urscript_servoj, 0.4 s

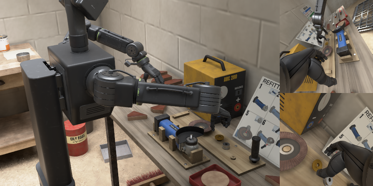R joints 81 31 -108 88 42 -54 81, 600 -111 66, 0 0 -100, 100 1 0, 52, tips 13 7 104, 20 71 105, 5 71 105, -8 34 56, -18 33 50. L joints 110 68 -124 123 95 -36 -12, 437 192 180, 0 0 -100, -50 87 0, 62, tips 13 -2 104, 17 -76 105, 3 -77 105, -10 -77 102, -23 -76 91. Torso joints 815. Base. Camera -284 -1181 856, 39 82 -41, 89 -45 -5
servoj([1.4138, 0.5335, -1.8920, 1.5394, 0.7294, -0.9403, 1.4122]) # right
rq_move(90) # right
set_thumb([0.013, 0.007, 0.104]) # right
set_index([0.020, 0.071, 0.105]) # right
set_middle([0.005, 0.071, 0.105]) # right
set_ring([-0.008, 0.034, 0.056]) # right
set_little([-0.018, 0.033, 0.050]) # right
servoj([1.9128, 1.1888, -2.1622, 2.1418, 1.6565, -0.6335, -0.2039]) # left
rq_move(59) # left
set_thumb([0.013, -0.002, 0.104]) # left
set_index([0.017, -0.076, 0.105]) # left
set_middle([0.003, -0.077, 0.105]) # left
set_ring([-0.010, -0.077, 0.102]) # left
set_little([-0.023, -0.076, 0.091]) # left
set_torso([0.815])
set_base([0.000, 0.000, 0.0000])

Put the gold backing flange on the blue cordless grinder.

servoj([1.3712, 0.5188, -1.8960, 1.5000, 0.6923, -0.9179, 1.4327]) # right
rq_move(89) # right
set_thumb([0.013, 0.006, 0.104]) # right
set_little([-0.023, -0.078, 0.090]) # left
set_base([0.000, 0.000, -0.0001])
